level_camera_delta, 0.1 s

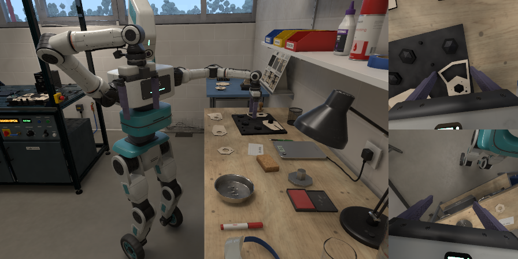R -196 286 817, 0 100 0, 62 0 79, 128. L 389 567 1516, -1 100 1, 3 -1 100, 106. Base. Camera 592, -1 41 91, 100 2 0

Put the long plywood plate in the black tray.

R500500500 L484475487500510500510 B500500500
